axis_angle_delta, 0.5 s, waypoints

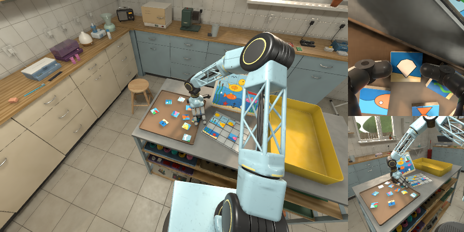R 737 124 16, 0 -25 -97, -99 -16 4, 41, tips 0 -33 158, 30 118 162, 0 32 160, -30 117 163. Base. Camera 16 214 843, 62 8 -78, 14 -99 0

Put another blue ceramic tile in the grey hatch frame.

position: -0.5 -0.4 2.5; rotation: 0.00 0.00 -1.00 6.8; gripper: 2.6; thumb: 0.0 0.2 -0.1; index: 0.0 0.1 -0.1; middle: 0.0 -0.3 -0.1; ring: 0.0 0.0 0.0
base: 0.0 0.0 0.0
